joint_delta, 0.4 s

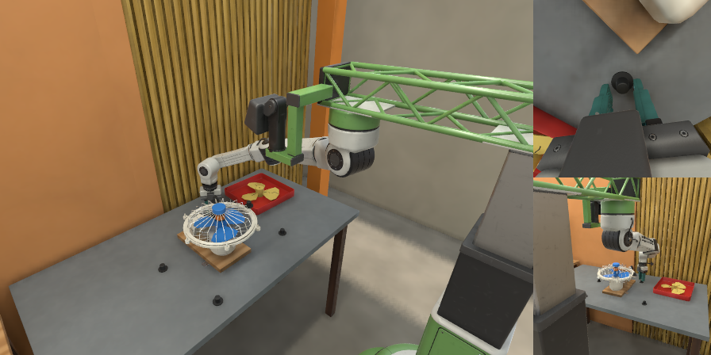R joints 13 76 -112 33 -79 66 56, 960 88 33, 0 0 -100, 59 81 0, 33. Torso joints 449. Base. Camera -91 765 873, 62 -62 -48, -71 -71 -1

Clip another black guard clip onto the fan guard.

R483478503458503490477500 B500500500
